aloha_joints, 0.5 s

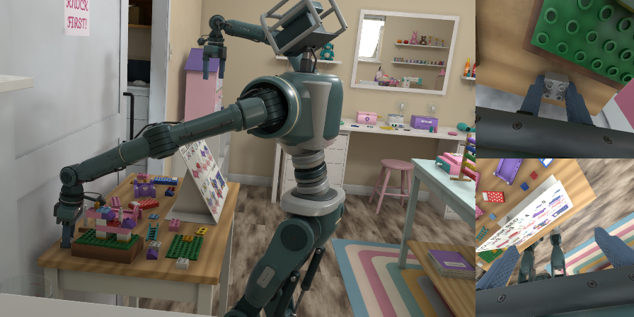R joints 135 32 -119 75 -53 98 -143, 495 -213 498, 0 0 -100, 0 -100 0, 110. L joints 65 43 -95 35 -84 57 -158, 544 504 18, 8 5 -100, -51 86 0, 30. Torso joints 448. Base. Camera -489 1431 638, 44 -86 -24, -88 -47 8
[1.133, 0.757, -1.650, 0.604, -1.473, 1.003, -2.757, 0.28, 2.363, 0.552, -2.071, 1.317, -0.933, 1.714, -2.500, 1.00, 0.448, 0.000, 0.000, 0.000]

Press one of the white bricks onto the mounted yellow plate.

[1.232, 0.845, -1.688, 0.823, -1.546, 1.067, -2.503, 0.00, 2.362, 0.552, -2.071, 1.317, -0.934, 1.714, -2.501, 1.00, 0.448, 0.000, 0.000, 0.000]
